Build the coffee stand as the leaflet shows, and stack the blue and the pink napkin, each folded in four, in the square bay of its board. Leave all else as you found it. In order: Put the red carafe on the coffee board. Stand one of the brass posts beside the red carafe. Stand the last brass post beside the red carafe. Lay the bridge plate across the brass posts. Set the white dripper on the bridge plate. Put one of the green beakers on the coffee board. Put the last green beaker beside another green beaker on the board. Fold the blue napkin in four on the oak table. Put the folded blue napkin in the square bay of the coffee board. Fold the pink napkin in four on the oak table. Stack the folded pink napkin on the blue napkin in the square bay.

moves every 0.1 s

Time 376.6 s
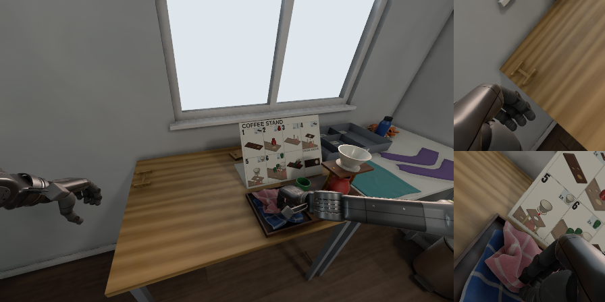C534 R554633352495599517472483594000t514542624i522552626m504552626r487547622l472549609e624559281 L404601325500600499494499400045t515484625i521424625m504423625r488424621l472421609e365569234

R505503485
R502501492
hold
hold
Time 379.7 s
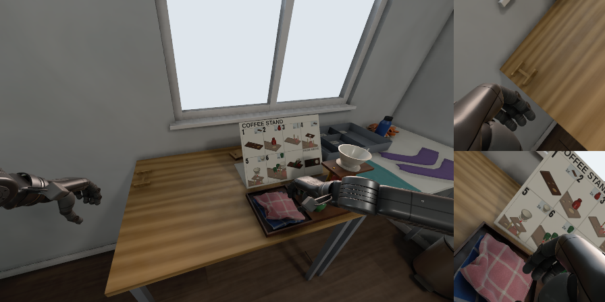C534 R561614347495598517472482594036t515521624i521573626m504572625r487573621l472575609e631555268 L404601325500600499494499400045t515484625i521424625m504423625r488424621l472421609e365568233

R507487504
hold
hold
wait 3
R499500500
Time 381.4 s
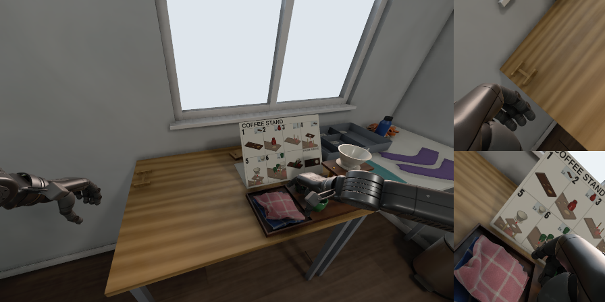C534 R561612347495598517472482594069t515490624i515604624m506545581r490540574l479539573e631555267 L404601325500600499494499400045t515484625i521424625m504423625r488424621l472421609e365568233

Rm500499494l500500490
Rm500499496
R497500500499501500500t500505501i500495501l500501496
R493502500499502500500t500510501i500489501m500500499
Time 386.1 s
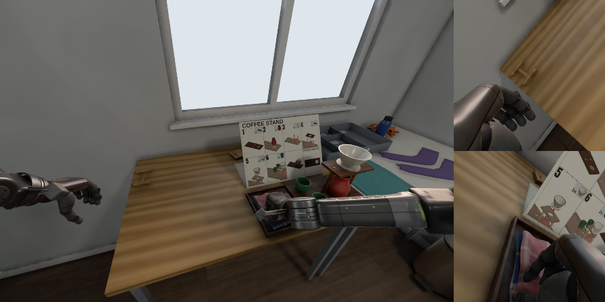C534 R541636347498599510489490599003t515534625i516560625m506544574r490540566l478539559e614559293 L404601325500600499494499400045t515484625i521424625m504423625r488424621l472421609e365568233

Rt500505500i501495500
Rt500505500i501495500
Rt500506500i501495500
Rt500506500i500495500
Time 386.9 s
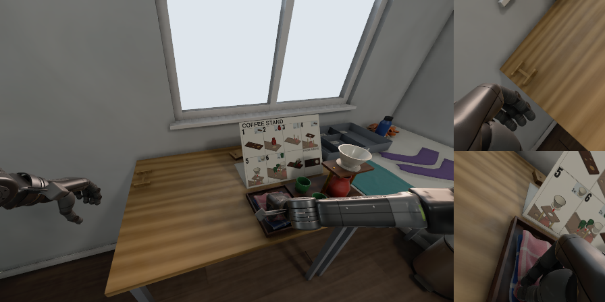C534 R541636347498599510489490599000t515540626i516555626m506544574r490540566l478539559e614559293 L404601325500600499494499400045t515484625i521424625m504423625r488424621l472421609e365568233

Rt503529486i505471486m500500497r500500497
Rt504533485i507468484m500500497r500500497l501501497
Rm500500497r500500497
Ri506469484m500500497r500500497l501500498
Rm500500497r500500497l500500498
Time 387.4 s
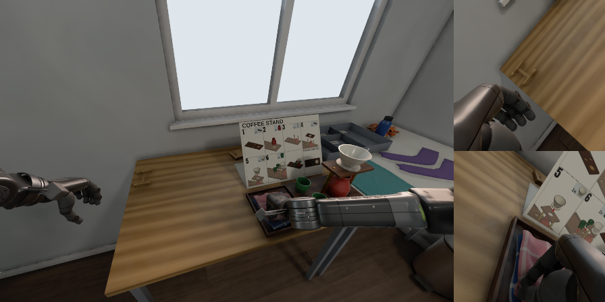C534 R541636347498599510489490599000t514540626i516554626m506544569r490540561l479540555e614559293 L404601325500600499494499400045t515484625i521424625m504423625r488424621l472421609e365568233

Rm500500497r500500497l500500498
Rm500500497l500500498
Rm500500497r500501497l500501498
Rm500500497l500501498
Rl500501498
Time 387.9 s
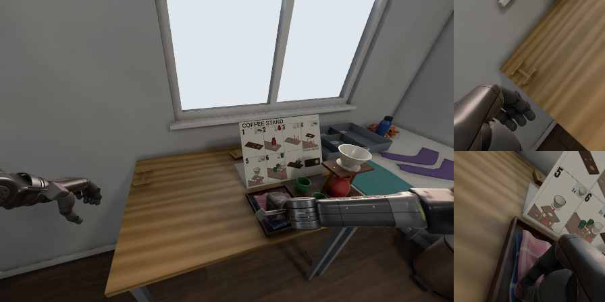C534 R541636347498599510489490599000t515540626i516554626m506544564r490541558l478541552e614559293 L404601325500600499494499400045t515484625i521424625m504423625r488424621l472421609e365568233

Rm500501498r500501499
Rr500501499l500501499
Rr500501499
Rr500501499
Rr499501499
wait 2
R501499499r500501500
R501499497502499501500
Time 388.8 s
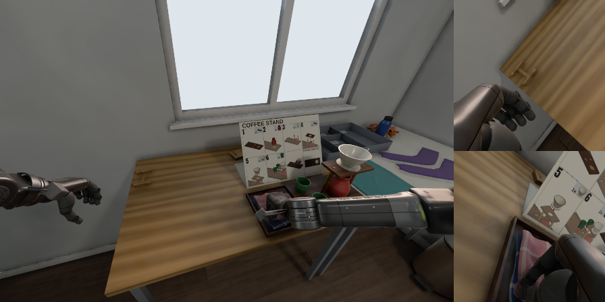C534 R541636347497599510489489599000t514540626i516554626m506545563r490543556l478542551e614559293 L404601325500600499494499400045t515484625i521424625m504423625r488424621l472421609e365568233

R501498494504497501500
R502498491506495501500
R503498489507494501500
R503499487506495501500
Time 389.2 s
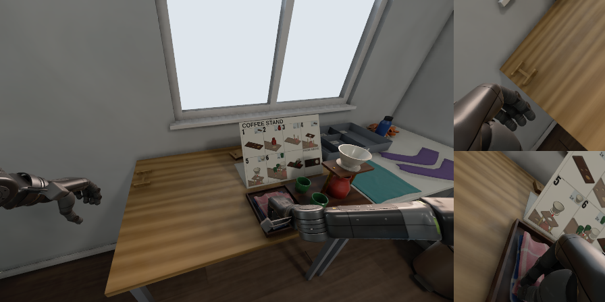C534 R542635344495598518482481597000t515540626i516554626m506545563r490543556l478542551e618560289 L404601325500600499494499400045t515484625i521424625m504423625r488424621l472421609e365568233

R502500487505495501500e508502490
R501500489504496501500
R501500492503497500500
R501500496502499500500
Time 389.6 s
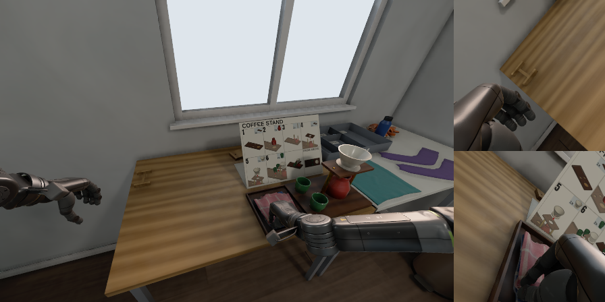C534 R542636340494597523478476595000t515540626i516554626m506545563r490543556l478542551e620562286 L404601325500600499494499400045t515484625i521424625m504423625r488424621l472421609e365568233

hold
R500499499
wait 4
R500499500t503528487i505473487m500500501
R500498500t502509495i502491496m500499505r500500503l500500502
Rt500486499i499513499m500499509r500498505l501497505
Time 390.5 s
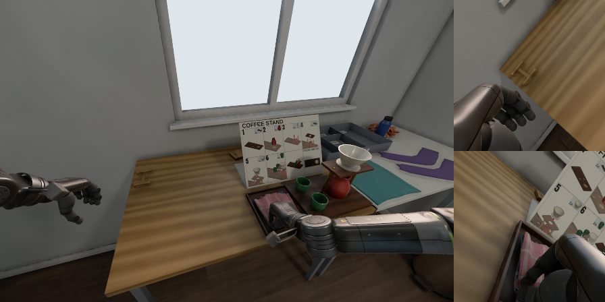C534 R542636340493597523478476594000t515539625i517554626m506544565r490543557l478542551e620562286 L404601325500600499494499400045t515484625i521424625m504423625r488424621l472421609e365568233

R501497500t500481499i498521499m500501507r500497508l501497507
Rt500477499i498521499m500500503r500498506
R501497499t500488500i499512500m500500502r500499505l500500504
R501498497i500503500m500500502r500500502
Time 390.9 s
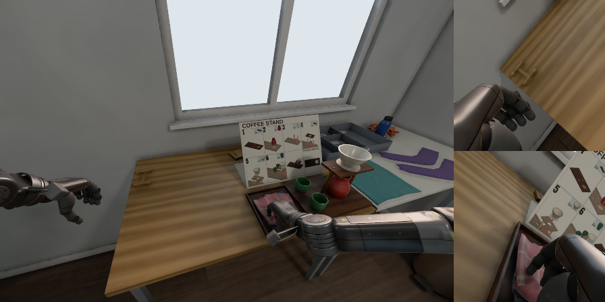C534 R542635340493597524478475594021t515523623i515574625m506544571r490540565l478539559e621562285 L404601325500600499494499400045t515484625i521424625m504423625r488424621l472421609e365568233

R501497495t500494501m500499503
R502493494
R502486494t500493501
R502477496500499500500
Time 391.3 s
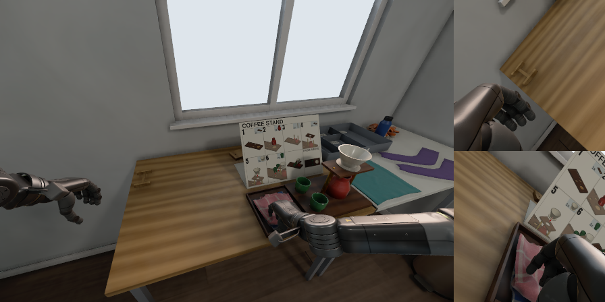C534 R543632338493597523478476594026t515518624i515575625m506543574r490540566l478539560e622561284 L404601325500600499494499400045t515484625i521424625m504423625r488424621l472421609e365568233

R502470499t500501500
R507467502499499500500
R513467505498499499500
R521469507496499498500e511485480
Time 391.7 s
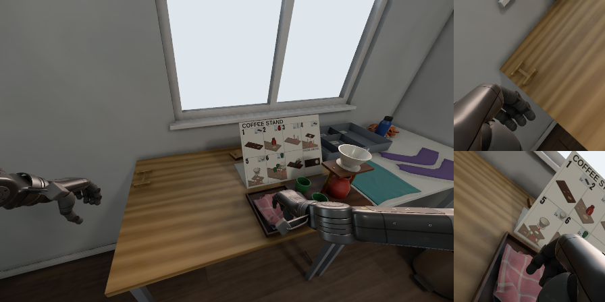C534 R545620339494597522476477594026t515518624i515574625m506543574r490540566l478539560e626556278 L404601325500600499494499400045t515484625i521424625m504423625r488424621l472421609e365568233

R525470509496498498500t500501500
R527470510496498499500
R526471510496498499500
R522476508496498499500
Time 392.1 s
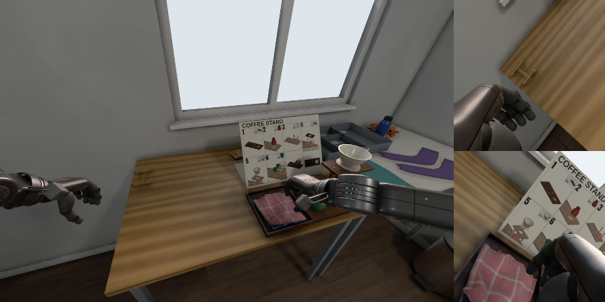C534 R555608343495599516474483595025t515519624i515574625m506543574r490540566l478539560e630553269 L404601325500600499494499400045t515484625i521424625m504423625r488424621l472421609e365568234

R517481506497498499500
R509489503
hold
hold
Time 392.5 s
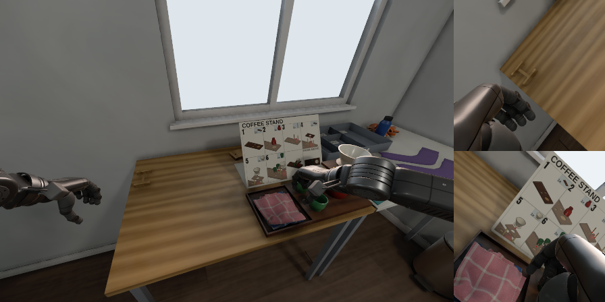C534 R560603344496599514472486595025t515519624i515574625m506543574r490540566l478539560e631552266 L404601325500600499494499400045t515484625i521424625m504423625r488424621l472421609e365568233

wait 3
R500500500
hold
R500500500
hold
hold
R498504506499500499500t500505500i500496500
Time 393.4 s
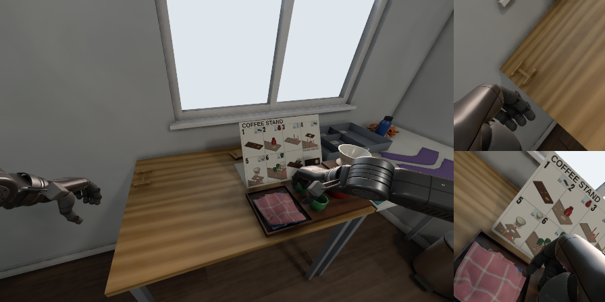C534 R560603344496599514472486595025t515519624i515574625m506543574r490540566l478539560e631552266 L404601325500600499494499400045t515484625i521424625m504423625r488424621l472421609e365568233

R495510514498500499500
R491517522497500499500i500496500
R489520527497500499500t500504500i500496500e482491531
R489522530496500499500t500504500e479491535
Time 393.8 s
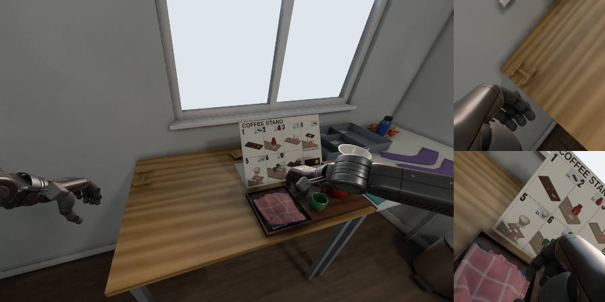C534 R557610352497599510471490595017t516524624i515570625m506543574r490540566l478539560e626550276 L404601325500600499494499400045t515484625i521424625m504423625r488424621l472421609e365568233

R489522530496500499500t499504500i499496500
R489522529497500499500t499504500i499496500
R489522529497500499500t500504500i500496500
R489522529497500499500t500504500i500495500
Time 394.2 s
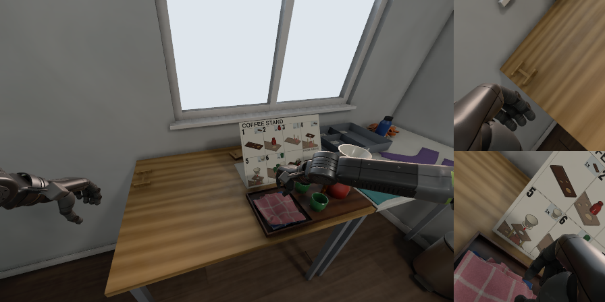C534 R552619364499600504471496596010t515529624i515565625m506543574r490540566l478539560e617549289 L404601325500600499494499400045t515484625i521424625m504423625r488424621l472421609e365568233

R489522527497500499500t500504500i501495500
R492522520t500505500i501495500e479505521
R496521513499500500500t500505500i501495500
R499519506t500505500i500496500
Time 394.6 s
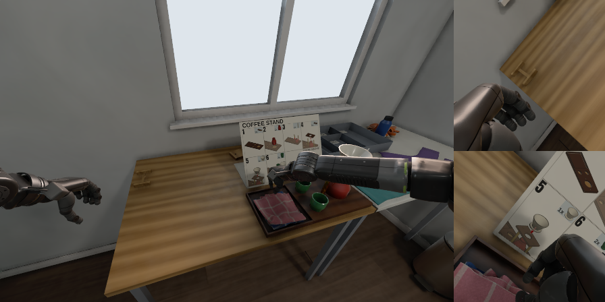C534 R549628372500600500471500596002t515535625i516559625m506543574r490540566l478539560e609551297 L404601324500600499494499400045t515484625i521424625m504423625r488424621l472421609e365568233

R500518501500500500500t500503499i500497499
R501515499t501511496i502489496m500500498r500500498l501500498
R501512499t500502499i500498499m500501500r500500501l501500500
R502506500t501507498i501494498m500500498r500500499l501500499
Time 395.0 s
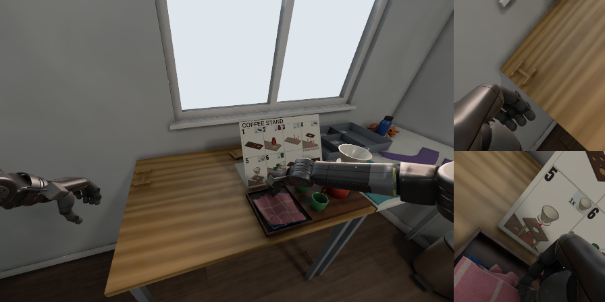C534 R549635373500600500471500596000t516541623i517553624m506543573r490540565l479539559e607554299 L404601324500600499494499400045t515484625i521424625m504423625r488424621l472421609e365568233

R505504500t500500501i500501500m500500497r500500497l500500497
R508501500t500507498i501493498r500500497l500500497
R508500500t501513495i502488495m500500497r500500497
R507498500t501512495m500500497r500500497l501501498
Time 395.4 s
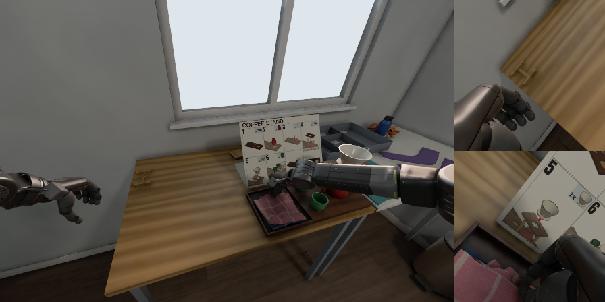C534 R551636373500600500471500596000t515542623i517553624m506543571r490540563l479539556e608555298 L404601325500600499494499400045t515484625i521424625m504423625r488424621l472421609e365568233

R505498500t501510496i501490496m500500497l501501498
R503498500t501508497i501492497m500500497r500500497l500501498
Rm500500497r500501497l500500498
Rt501507497i501493497m500500497l500500498
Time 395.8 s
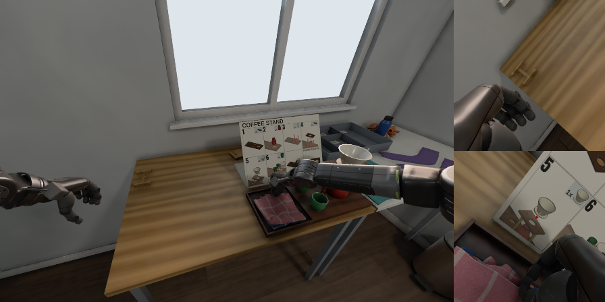C534 R552636374500600500471500596000t515542623i517553624m506544567r490540559l479540554e609555298 L404601325500600499494499400045t515484625i521424625m504423625r488424621l472421609e365568233

Ri501493498m500500497r500501498l500501498
Rt501506498i501494498m500501498
Rm500501498r500501499l500501499
Rt501506498i501495498
Rt501505499i501496499r500501499
R501498499t501504499r499501499
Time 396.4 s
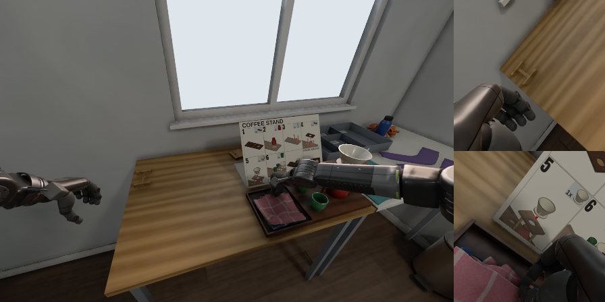C534 R552636374500600500471500596000t515541623i517553624m507545563r490542556l478542551e609555298 L404601325500600499494499400045t515484625i521424625m504423625r488424621l472421609e365568233

Ri500497499
Rt500503499m500500501r500500501
Rt500502500i500499500m500500502r500500502l501499502
Rt500496501i500503501m500499511r500498510l501497508
R500496499t500491501i499508501r500498509l501498508
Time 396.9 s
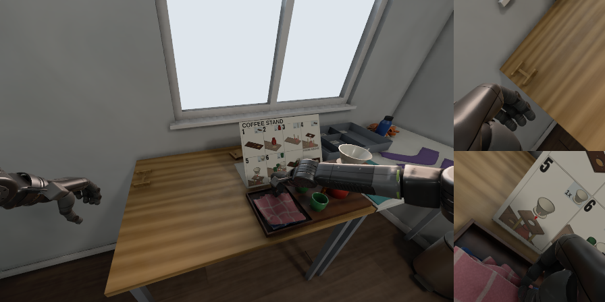C534 R553636374500600500471500596000t515540624i517554625m507544567r490541560l479540554e609555298 L404601325500600499494499400045t515484625i521424625m504423625r488424621l472421609e365568233

R500489499t500486500i498513500
R500480499t500483500i499517500
R500473499t500484500i499517500e503487496
R501469496t500489500i500511500e505483493
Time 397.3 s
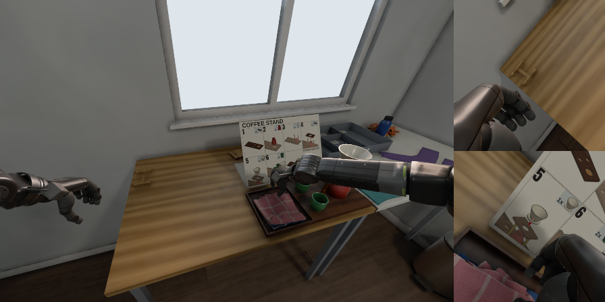C534 R552629374500600500471500596020t515522624i515572625m507544574r490540566l479539560e610552296 L404601325500600499494499400045t515484625i521424625m504423625r488424621l472421609e365568233

R502467490501500500500
R505469481502501501500
R507473471503500501500
R510475465504500501500
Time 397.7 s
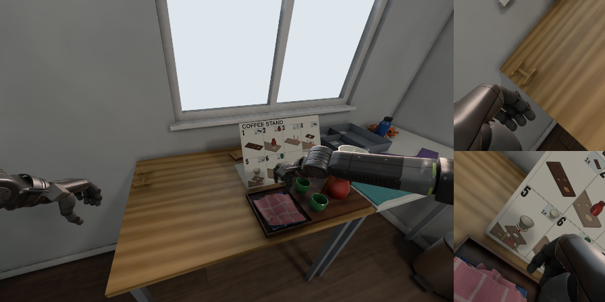C533 R554619369499600502472497596028t515517624i515577625m507544574r490540566l479539560e616548290 L404602325500600499494499400045t515484625i521424625m504423625r488424621l472421609e365569233

R510476462505500501500
R510476461505500502500
R509477461504500502500
R508479465504500501500
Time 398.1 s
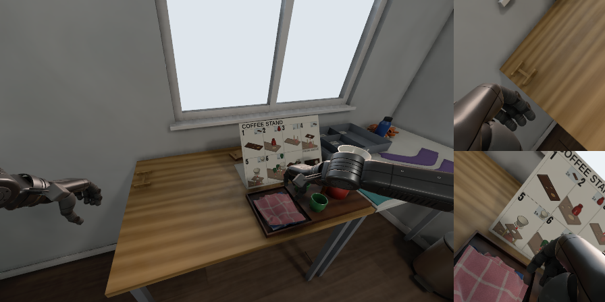C533 R558609353497599510472489595029t515517624i515577625m507544574r490540566l479539560e627550275 L404601325500600499494499400045t515484625i521424625m504423625r488424621l472421609e365569234

R507483471503500501500
R505489481
R502495491500500500500
hold
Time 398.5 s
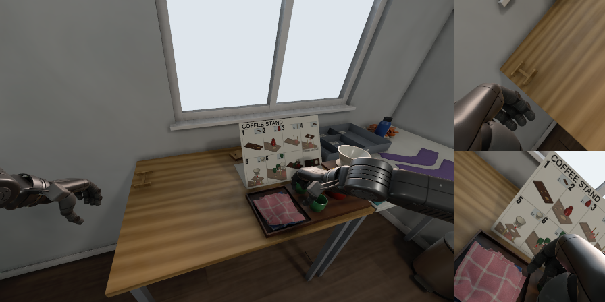C533 R560604345496599513472486595029t515517624i515577625m507544574r490540566l479539560e631553267 L404601325500600500494499400045t515484625i521424625m504423625r488424621l472421609e365569234

hold
hold
hold
hold
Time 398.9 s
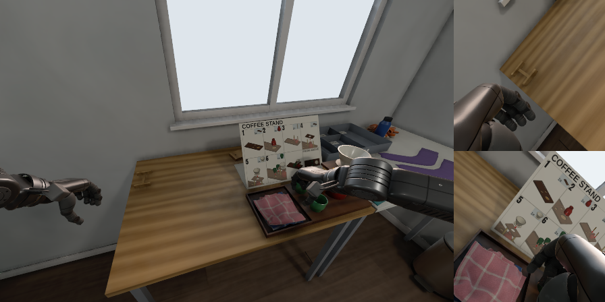C533 R560604345496599513472486595029t515517624i515577625m507544574r490540566l479539560e631553267 L404601325500600499494499400045t515484625i521424625m504423625r488424621l472421609e365569234

hold
hold
hold
hold
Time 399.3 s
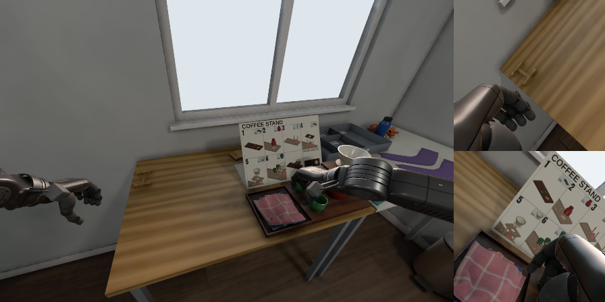C533 R560604345496599513472486595029t515517624i515577625m507544574r490540566l479539560e631553267 L404601325500600499494499400045t515484625i521424625m504423625r488424621l472421609e365569234

hold
hold
hold
hold
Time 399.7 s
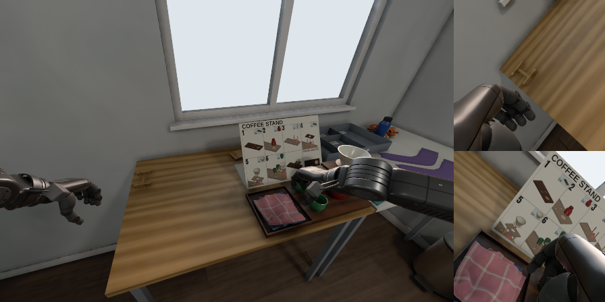C533 R560604345496599513472486595029t515517624i515577625m507544574r490540566l479539560e631553267 L404601325500600499494499400045t515484625i521424625m504423625r488424621l472421609e365569234

done
